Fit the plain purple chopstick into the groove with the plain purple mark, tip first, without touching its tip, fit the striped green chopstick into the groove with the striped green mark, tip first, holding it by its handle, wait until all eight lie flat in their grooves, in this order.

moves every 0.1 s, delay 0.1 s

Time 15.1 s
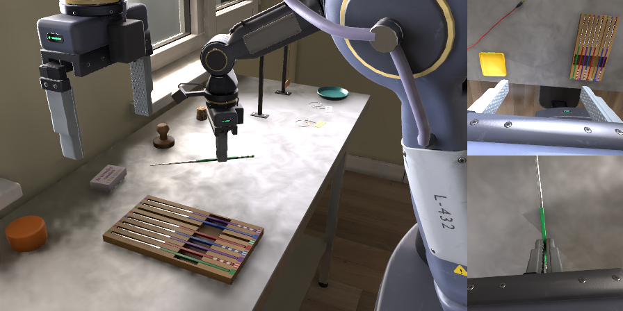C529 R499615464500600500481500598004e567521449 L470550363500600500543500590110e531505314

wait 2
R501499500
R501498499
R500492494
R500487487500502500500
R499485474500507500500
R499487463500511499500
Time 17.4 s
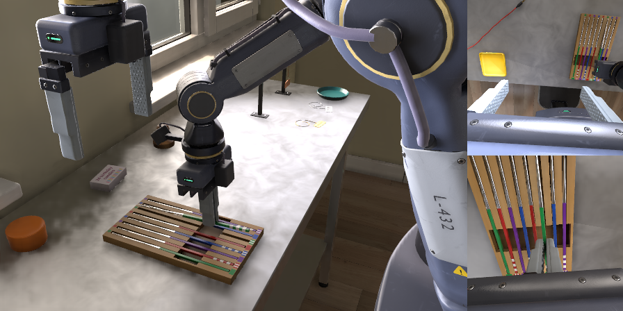C529 R495617408506600497542500591004e557517422 L470550362500600500543500590110e531505314

hold
hold
R501502500
R501506500500501500500
R501507500
R501506500501500501500
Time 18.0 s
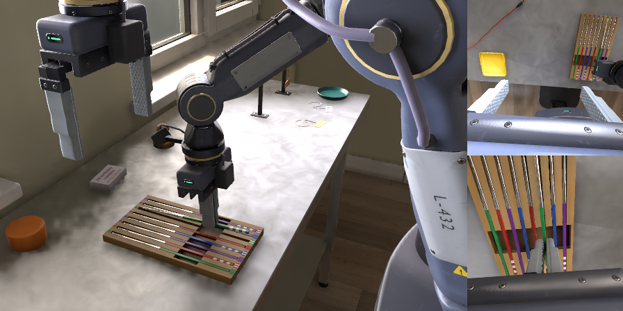C529 R495618408506600497543500590004e557517422 L470550362500600500543500590110e531505314

hold
R501500500500500501500
hold
hold
R501501500501500502500
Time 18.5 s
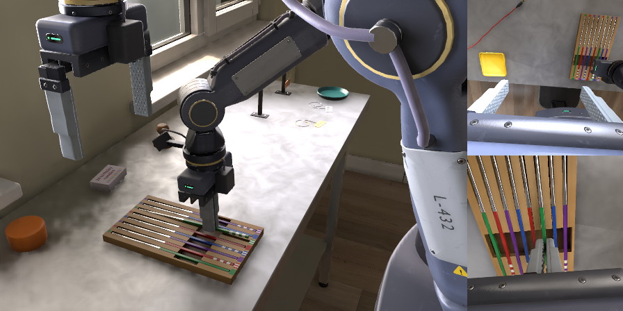C529 R495620409505600498543500590004e556518422 L470550362500600500543500590110e531505314

R501503500501500503500
R501504500501500503500
R501504500501500503500
R501502500501500502500
R501500500
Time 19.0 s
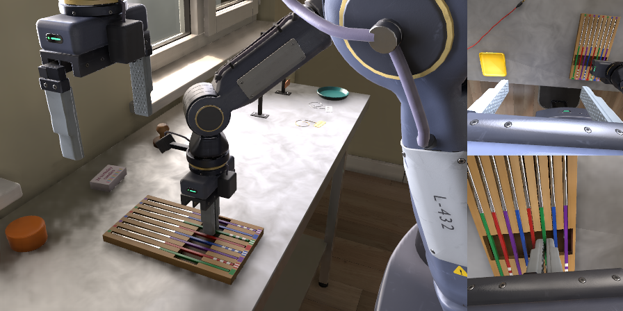C529 R495622409501600499543500590004e557517421 L470550362500600500543500590110e531505314

hold
hold
R501500500500500500510
R501500500500500500504
hold
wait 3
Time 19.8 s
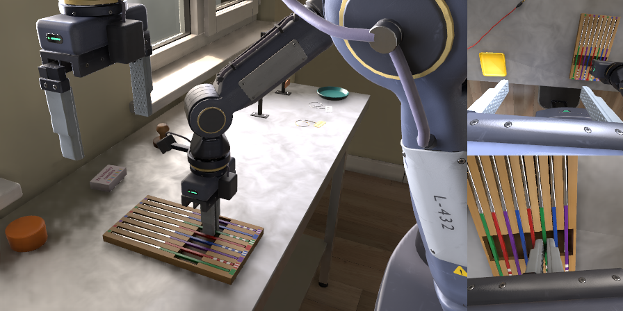C529 R495622408500600500543500590005e557517421 L470550362500600500543500590110e531505314

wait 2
R501495500
R502490500
R502484501
R504479502500500500540
R510470505500500500540
